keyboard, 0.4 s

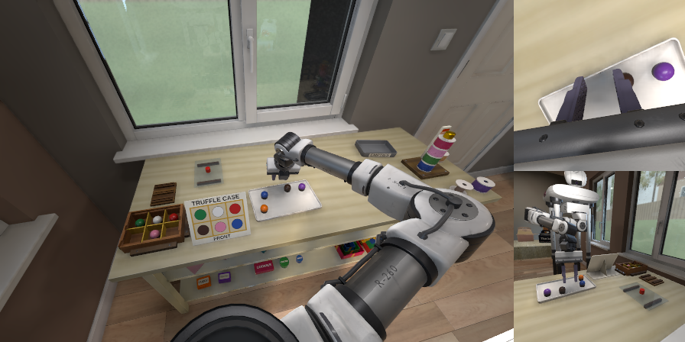R 89 541 552, -1 93 38, 100 0 3, 36. Base. Camera 1370, 0 68 74, 100 0 0

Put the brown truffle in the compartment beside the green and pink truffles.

> d27 f12 s12 e1
